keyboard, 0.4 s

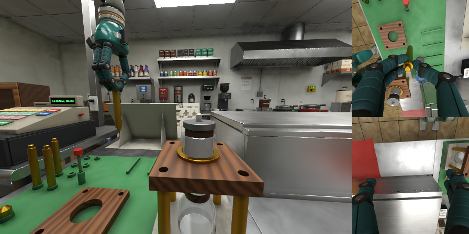R 342 -84 149, 0 100 0, -100 0 8, 126, tips 0 -75 146, 12 74 147, -12 74 147. L -163 -43 330, 0 100 0, 31 0 95, 5, tips 0 11 144, 12 -11 145, -12 -12 146. Base. Head 5 7. Camera 276, 0 13 99, 100 0 0

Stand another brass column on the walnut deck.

L> d87 r9 s28 e6 x5
